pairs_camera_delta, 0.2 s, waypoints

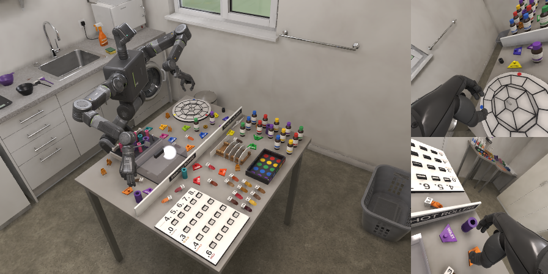R -374 222 1677, 6 77 63, -2 63 -77, 53, tips 15 13 124, 23 81 125, 7 81 125, -10 40 66, -21 39 59. L -122 -335 2242, 6 77 63, -96 23 -18, 28, tips 15 -25 124, 24 -68 125, 7 -68 125, -10 -40 66, -22 -39 59. Base. Camera 1313, -6 -77 -63

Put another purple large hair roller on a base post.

R: position x=+16 y=+35 z=-27 rotation rx=-0.7 ry=-6.2 rz=-5.4 grip=-1 thumb thumb_x=+0 thumb_y=+0 thumb_z=+0 index index_x=+0 index_y=-1 index_z=+0 middle middle_x=+0 middle_y=+0 middle_z=+0 little little_x=+1 little_y=+0 little_z=+0 | L: position x=+0 y=+0 z=+0 grip=-1 thumb thumb_x=+0 thumb_y=+0 thumb_z=+0 index index_x=+0 index_y=+0 index_z=+0 middle middle_x=+0 middle_y=+0 middle_z=+0 ring ring_x=+0 ring_y=+0 ring_z=+0 little little_x=+0 little_y=+0 little_z=+0 | base forward=+0 left=+0 turn_left=+0.0
